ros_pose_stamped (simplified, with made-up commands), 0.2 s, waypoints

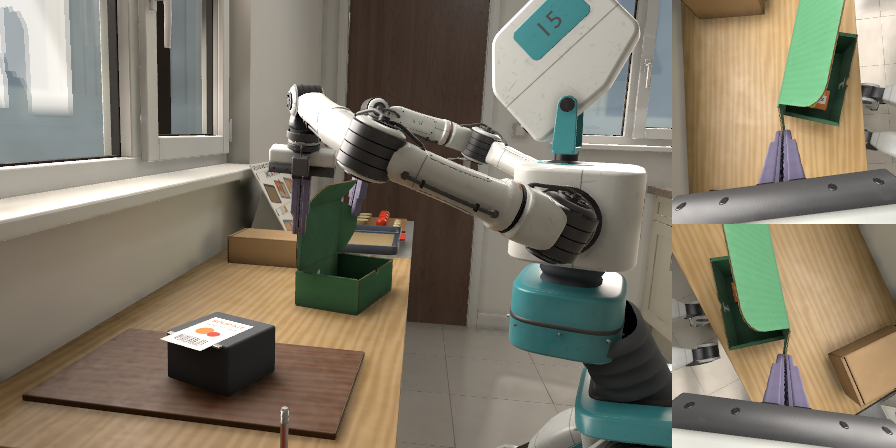R 574 -142 962, 11 17 -98, 96 -29 6, 2. L 555 159 962, 13 -16 -98, -91 -40 -6, 2. Base. Camera -40 1168 1163, 45 -88 -16, -89 -46 3
right_pose: {position: {x: 0.5737, y: -0.1419, z: 0.9616}, orientation: {x: -0.796, y: -0.596, z: -0.094, w: 0.034}}
right_gripper: {position: 0.0020}
left_pose: {position: {x: 0.5553, y: 0.1592, z: 0.9620}, orientation: {x: 0.831, y: -0.547, z: 0.098, w: 0.030}}
left_gripper: {position: 0.0020}
base: {forward: 0.0000, left: 0.0000, turn_left: 0.000}

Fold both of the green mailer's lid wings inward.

right_pose: {position: {x: 0.5632, y: -0.1366, z: 0.9616}, orientation: {x: -0.861, y: -0.498, z: -0.100, w: 0.032}}
right_gripper: {position: 0.0000}
left_pose: {position: {x: 0.5453, y: 0.1528, z: 0.9610}, orientation: {x: 0.889, y: -0.445, z: 0.104, w: 0.023}}
left_gripper: {position: 0.0000}
base: {forward: -0.0001, left: 0.0000, turn_left: 0.000}
